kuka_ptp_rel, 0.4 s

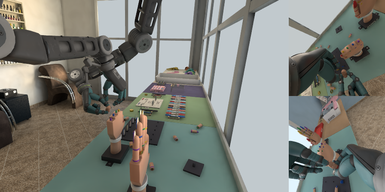R joints 25 11 -82 67 74 -93 -26, 125 -53 157, -66 -64 -39, -44 75 -49, 6, tips 15 32 124, 16 60 125, 6 45 63, -10 43 56. L joints -16 15 -66 112 3 -76 -80, 102 -64 203, 42 5 -91, 69 63 36, 24, tips 15 -27 125, 23 -66 125, 6 -67 125, -10 -40 66. Torso joints 675. Camera -503 283 425, 72 -63 -28, -66 -75 2

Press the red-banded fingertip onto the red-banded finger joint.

R: PTP_REL {A1 0.01, A2 -0.04, A3 0.02, A4 -0.05, A5 -0.01, A6 -0.01, A7 -0.02}
R: GRIP(0.0)
L: PTP_REL {A1 0.74, A2 -0.29, A3 -0.49, A4 -3.70, A5 -1.70, A6 1.00, A7 0.27}
L: GRIP(22.2)
L: SET_thumb({thumb_x -0.1, thumb_y -3.0, thumb_z 0.0})
L: SET_index({index_x 0.1, index_y 2.9, index_z 0.6})
L: SET_middle({middle_x 0.0, middle_y 2.5, middle_z 0.0})
